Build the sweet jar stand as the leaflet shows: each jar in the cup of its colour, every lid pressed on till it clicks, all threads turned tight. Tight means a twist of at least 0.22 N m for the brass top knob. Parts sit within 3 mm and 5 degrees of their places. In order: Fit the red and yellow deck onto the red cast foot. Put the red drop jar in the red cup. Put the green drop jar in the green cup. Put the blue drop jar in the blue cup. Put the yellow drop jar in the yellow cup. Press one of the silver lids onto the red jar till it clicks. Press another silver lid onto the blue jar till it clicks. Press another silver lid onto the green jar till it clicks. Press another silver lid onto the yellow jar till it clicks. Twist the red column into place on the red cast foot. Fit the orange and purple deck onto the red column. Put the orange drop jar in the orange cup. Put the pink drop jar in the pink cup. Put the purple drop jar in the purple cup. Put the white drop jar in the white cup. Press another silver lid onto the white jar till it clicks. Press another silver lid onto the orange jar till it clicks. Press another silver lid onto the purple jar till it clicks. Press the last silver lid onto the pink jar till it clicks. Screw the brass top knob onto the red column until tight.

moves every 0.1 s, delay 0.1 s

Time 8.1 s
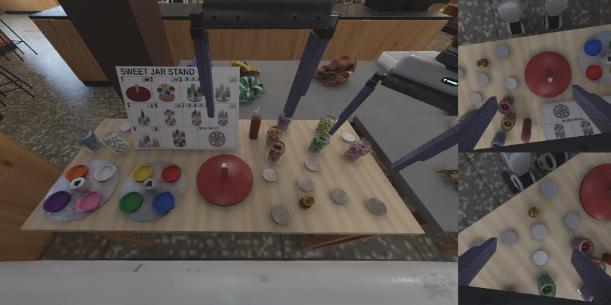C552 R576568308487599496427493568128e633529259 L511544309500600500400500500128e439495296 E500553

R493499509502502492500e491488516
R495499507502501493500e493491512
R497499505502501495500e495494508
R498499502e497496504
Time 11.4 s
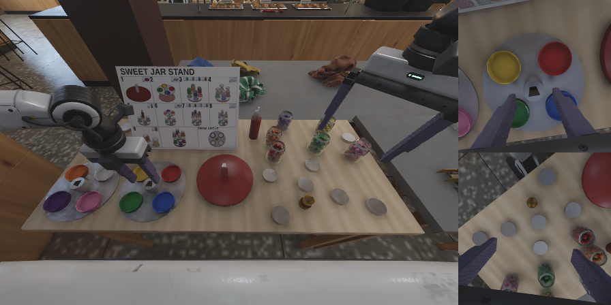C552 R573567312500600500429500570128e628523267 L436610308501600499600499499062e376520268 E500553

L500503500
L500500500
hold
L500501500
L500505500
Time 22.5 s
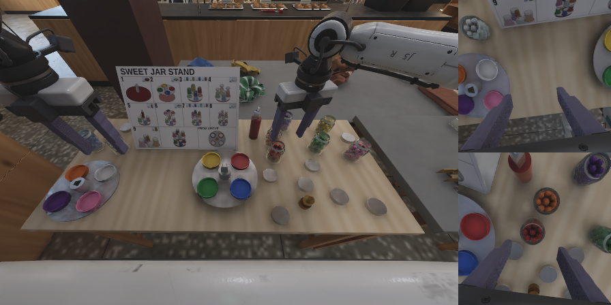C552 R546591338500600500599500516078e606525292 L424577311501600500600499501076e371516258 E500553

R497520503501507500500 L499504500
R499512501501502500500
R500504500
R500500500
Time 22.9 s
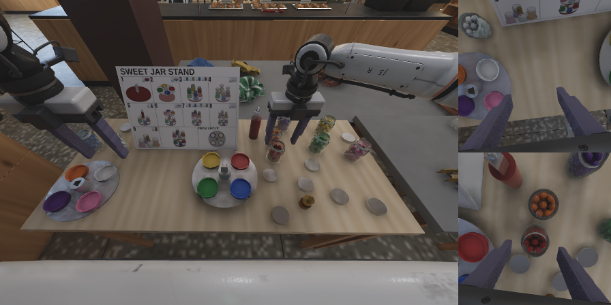C552 R545599340500600500600500501078e604529294 L423580311500600500600500501076e371518257 E500553

hold
R500501500
R500508500
R500517500
R500526501
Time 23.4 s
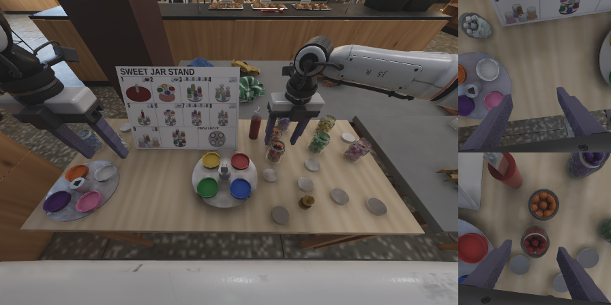C552 R545602340500600500600500501078e604530294 L423580311500600500600500501076e371518257 E500553

R501532501
R500530501
R500523500
R500513500
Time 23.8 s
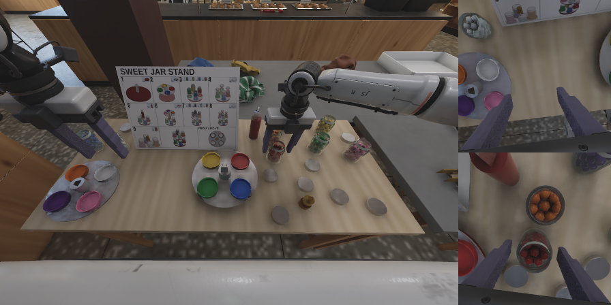C552 R545613340500600500600500501078e603535295 L423580311500600500600500501076e371518257 E500553

R500505500
hold
R500500500500500500460
R500499500500500500460
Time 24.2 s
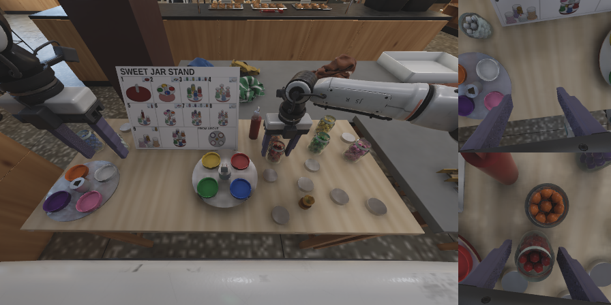C552 R545617340500600500600500501078e603537295 L423580311500600500600500501076e371518257 E500553

R500499500500500500460
R500500500500500500460
R500500500500500500490
R500500500500500500490
R500500500500500500490
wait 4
R500491500
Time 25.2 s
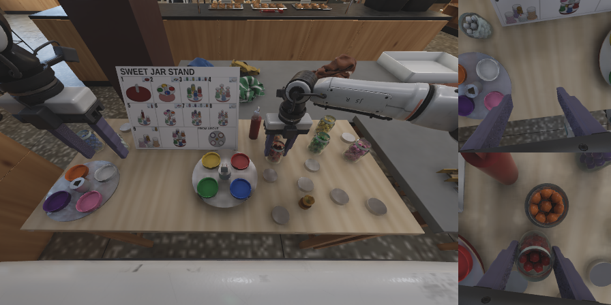C552 R545617340500600500600500501056e603537295 L423580311500600500600500501076e371518257 E500553

R498481500
R491471498 L500500500
R482466494
R467470490e482484510
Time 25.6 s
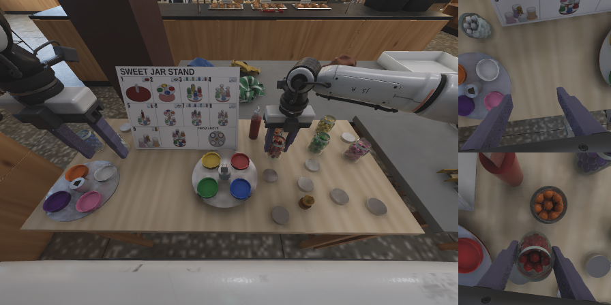C552 R542608339500600500600500501056e603534295 L423580311500600500600500501076e371518257 E500553

R455478486e473486514
R449483484
R449487485
R459495488
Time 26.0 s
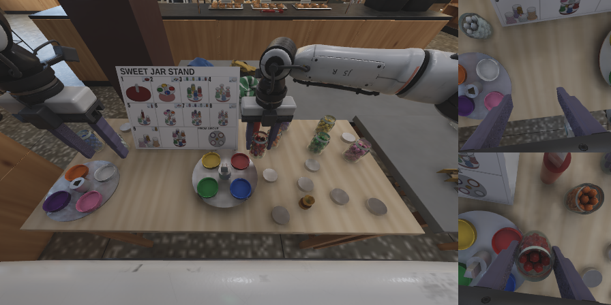C552 R523598333501600500600499501056e592528300 L423580311500600500600500501076e371517257 E500553

R471504491
R484512495
R493515498
R497510499
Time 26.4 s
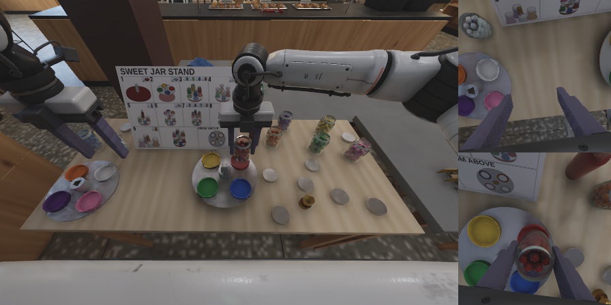C552 R512601330500600500600500501056e582528304 L423580311500600500600500501076e371517257 E500553

hold
hold
hold
R501505501
R501511501
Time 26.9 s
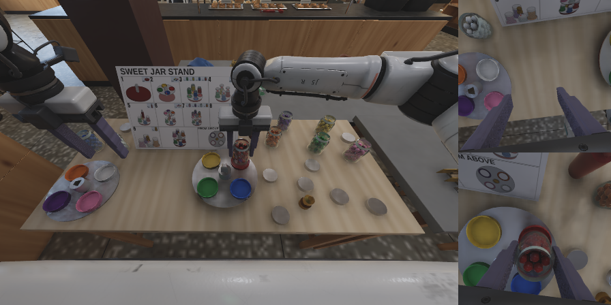C552 R511603329500600500600500501056e581530304 L423580311500600500600500501076e371517257 E500553

R500513501
R500511500
R500506499
R500501500
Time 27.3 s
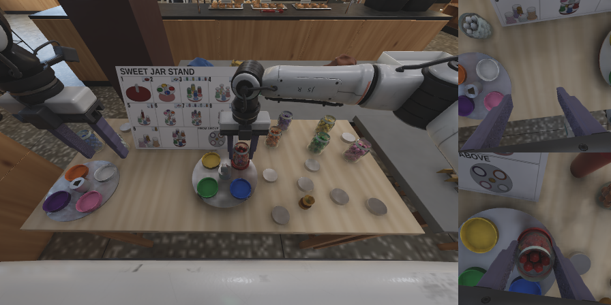C552 R511608330500600500600500501056e581533304 L423580311500600500600500501076e371517257 E500553

R500501500
hold
R500499500
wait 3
R500500500500500500516
hold
hold
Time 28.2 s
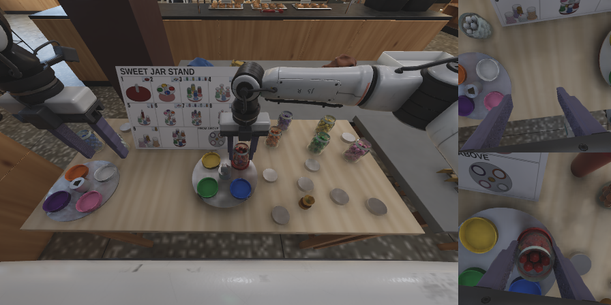C552 R511608330500600500600500501056e581533304 L423580311500600500600500501076e371517257 E500553

hold
hold
R500494500
R500485500
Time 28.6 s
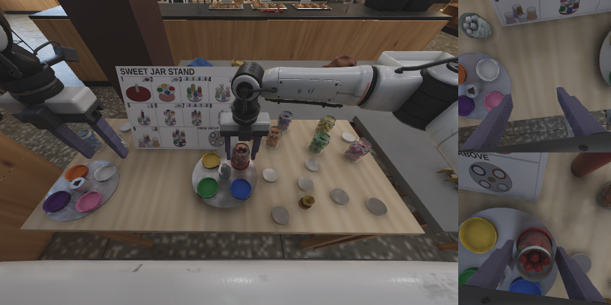C552 R511608330500600500600500501072e581533304 L423580311500600500600500501076e371517257 E500553

R502472501
R506461502500501500506
R516458504
R527463506
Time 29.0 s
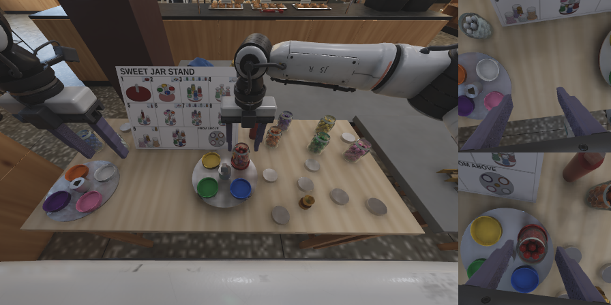C552 R513594331500600501600500500072e583527304 L423580311500600500600500501076e371517257 E500553

R540475510
R551487514
R558496516
R561501516
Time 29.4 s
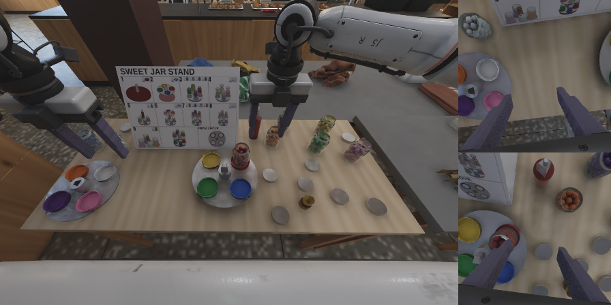C552 R532585336500600500600500500078e595523298 L423580311500600500600500501076e371518257 E500553

R562503516
R562503516
R562503516
R561503516e520501483
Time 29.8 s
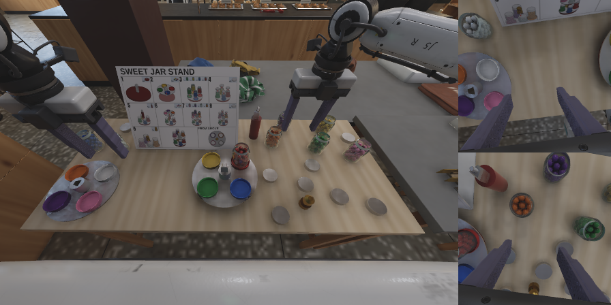C552 R559586343499600500600501500078e610525289 L423580311500600500600500501076e371518257 E500553

R557505515e516501485
R552508514e513504487
R540517511
R527526507
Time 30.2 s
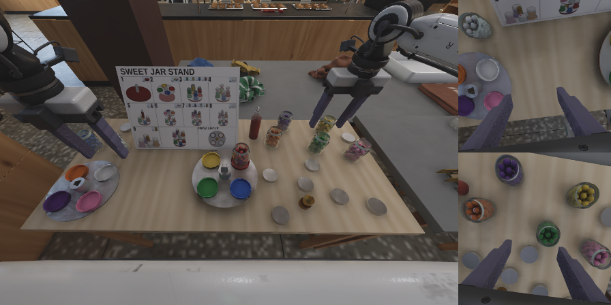C552 R584589349499600500600501500078e617527283 L423580311500600500600500501076e371518257 E500553

R514527504
R505521502
R501512501
hold
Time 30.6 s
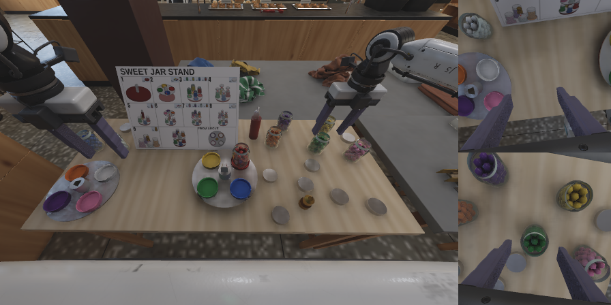C552 R589599351500600500600500500078e619531282 L423580311500600500600500501076e371518257 E500553

R500500500
hold
R500501500
R500508500
R500517500
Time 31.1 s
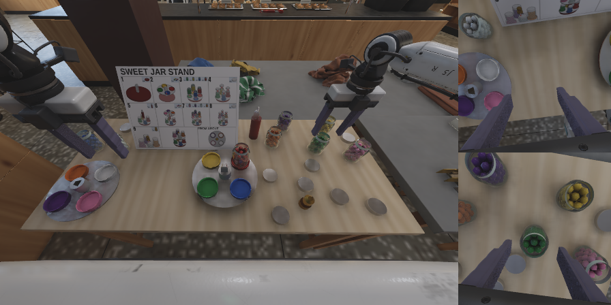C552 R589601351500600500600500500078e619532282 L423580311500600500600500501076e371518257 E500553

R500526501
R500532501
R499529500
R499523500
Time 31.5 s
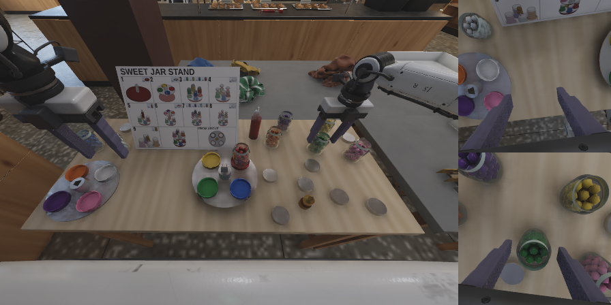C552 R589612351500600500600500500078e618535282 L423580311500600500600500501076e371517257 E500553

R499514500
R500505500
hold
R500499501500500500460
R500500500500500500460
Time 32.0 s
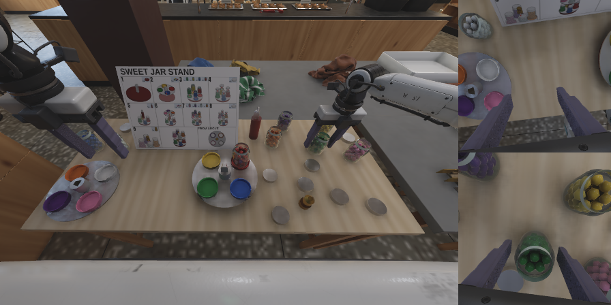C552 R589617351500600500600500500078e618538283 L423580311500600500600500501076e371518257 E500553

R500500500500500501460
hold
R500500500500500500500
R500500500500500499460
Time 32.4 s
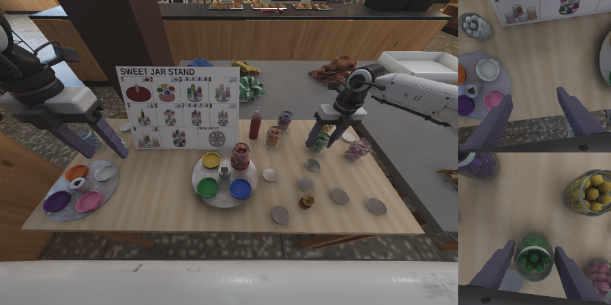C552 R589617351499600500600501500058e618538282 L423580311500600500600500501076e371518257 E500553

R500500500500500500490
R500500500500500500490
R500500500500500500490
hold
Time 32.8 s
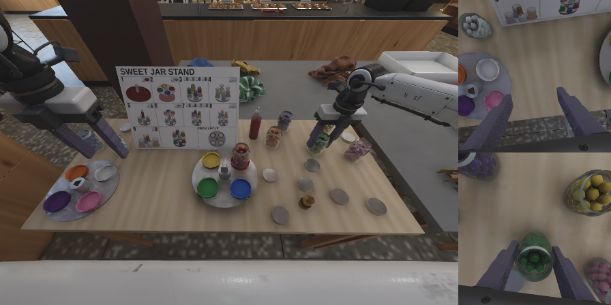C552 R589617351500600500600500500057e618538282 L423580311500600500600500501076e371518257 E500553

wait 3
R499491500
R497482499
R488475495
R477474489
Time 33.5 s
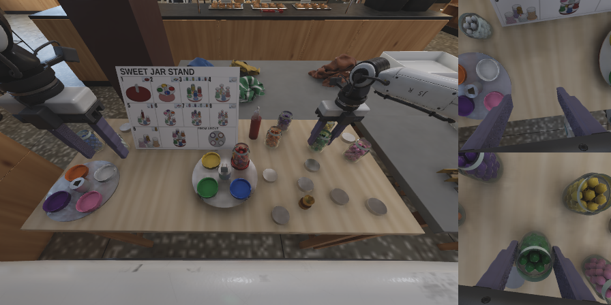C552 R588612350500600500600500500057e618537282 L423580311500600500600500501076e371518257 E500553

R464474484e498487502 Le500500500
R453476480e495488505
R448477477e490489510
R446476476e487489512
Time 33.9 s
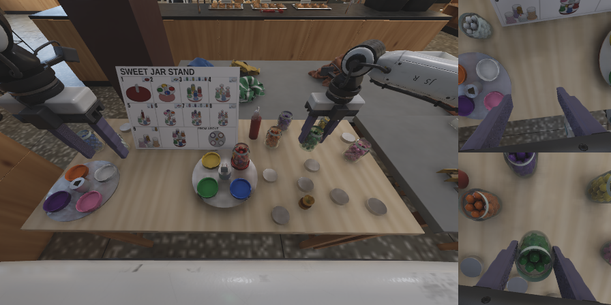C552 R571601343500600501600500500057e618532283 L423580311500600500600500501076e371518257 E500553

R445475475e484488514
R445475475e479488517
R445475476e476488518
R445476476e471486519
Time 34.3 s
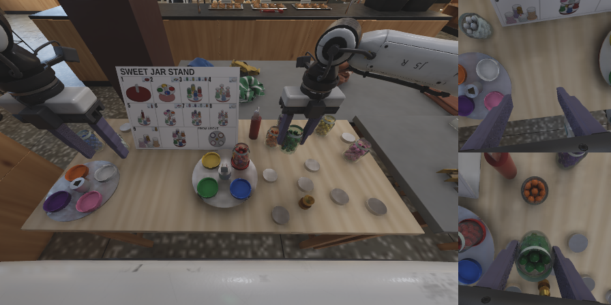C552 R547590332500600500600500500057e610527289 L423580311500600500600500501076e371517257 E500553

R445475476
R445475476
R445476476
R445477476
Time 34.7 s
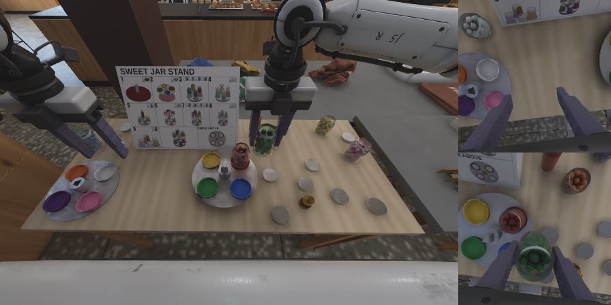C552 R522580321500600500600500500057e596520297 L423580311500600500600500501076e371517257 E500553

R445481476
R445488476
R449501478
R457515481
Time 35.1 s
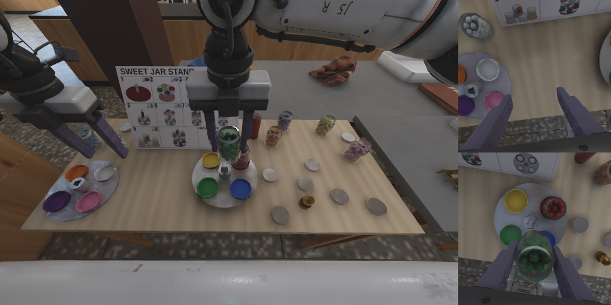C552 R498573311500600500600500500057e575514303 L423580311500600500600500501076e371517257 E500553

R467533486
R477546490
R487550494
R494546498
